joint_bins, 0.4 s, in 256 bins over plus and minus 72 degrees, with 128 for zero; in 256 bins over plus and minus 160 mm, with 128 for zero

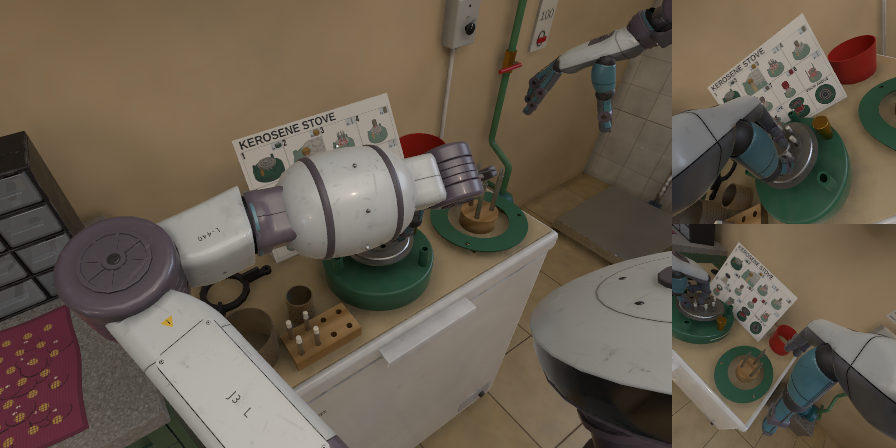R joints 37 104 31 111 110 -76 9, 595 -438 323, -1 0 -100, 94 34 -1, 119, tips 21 -14 152, 30 130 154, 6 130 155. L joints 147 25 -92 122 68 -95 101, 643 -67 157, 9 1 -100, -99 -9 -9, 7, tips 22 -38 153, 24 -78 155, 9 -54 89. Torso joints 272. Camera 143 308 720, 68 -33 -66, -48 -88 -5

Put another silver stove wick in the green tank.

128 128 128 128 128 128 128 255 128 128 128 128 128 128 128 128 128 131 145 135 134 135 140 102 17 128 128 128 128 128 128 128 128 129 128
